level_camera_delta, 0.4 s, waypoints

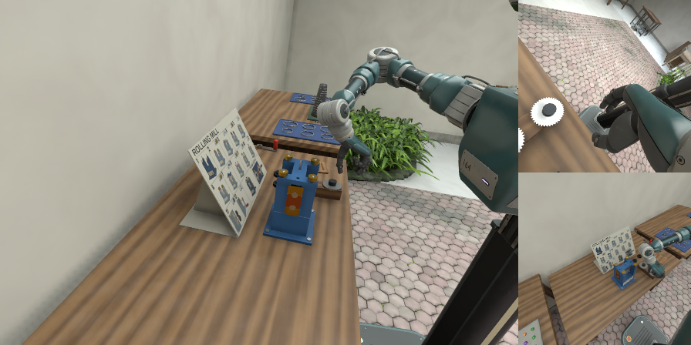R 332 435 830, 0 100 -1, 99 0 15, 46, tips 15 17 124, 24 78 125, 7 78 126, -10 40 66, -21 40 59. Base. Camera 1362, 4 49 87, 100 -8 0

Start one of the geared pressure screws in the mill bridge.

R493538577502420499501t500499500i501500500m500501500l499500500 B500500500
